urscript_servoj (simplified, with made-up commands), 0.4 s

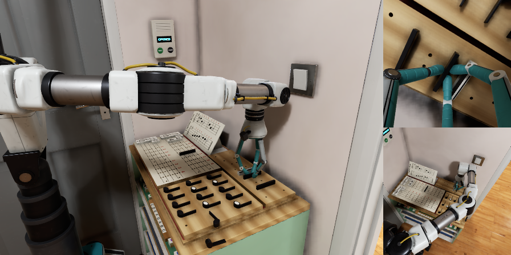R joints 92 33 -99 50 -85 81 103, 712 -261 816, 0 0 -100, -5 100 0, 9, tips 0 -12 200, 9 6 200, -9 6 200. Torso joints 299. Base. Camera 280 -841 1249, 33 88 -34, 93 -37 -5
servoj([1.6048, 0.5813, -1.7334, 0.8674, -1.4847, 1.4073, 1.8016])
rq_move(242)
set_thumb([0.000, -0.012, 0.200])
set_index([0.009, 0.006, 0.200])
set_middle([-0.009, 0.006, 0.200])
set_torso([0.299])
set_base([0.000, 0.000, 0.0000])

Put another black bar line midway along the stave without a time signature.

rq_move(255)
set_thumb([0.000, 0.002, 0.194])
set_index([-0.008, -0.005, 0.192])
set_middle([0.007, -0.005, 0.193])
set_base([0.000, 0.000, -0.0002])
